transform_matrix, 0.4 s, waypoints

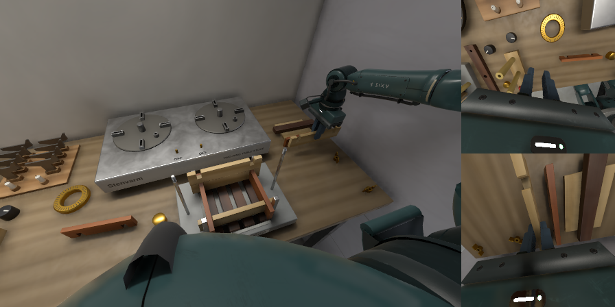R 477 -474 875, 0 0 -100, 100 0 0, 11. L 450 431 1037, 0 -1 -100, -41 -91 1, 18. Base. Head -18 48. Camera 104 -24 1316, 64 -21 -74, -31 -95 0
right matrix: 0.001 1.000 0.000 0.477 1.000 -0.001 -0.004 -0.474 -0.004 0.000 -1.000 0.875; gripper: 0.011
left matrix: 0.912 -0.411 -0.004 0.450 -0.411 -0.912 -0.008 0.431 0.000 0.009 -1.000 1.037; gripper: 0.018
base: 0.000 0.000 0.000
head: -0.314 0.837

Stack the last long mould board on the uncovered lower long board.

right matrix: -0.007 1.000 0.004 0.471 1.000 0.007 0.002 -0.462 0.002 0.004 -1.000 0.975; gripper: 0.000
left matrix: 0.912 -0.411 -0.003 0.449 -0.411 -0.912 -0.008 0.430 0.000 0.009 -1.000 1.038
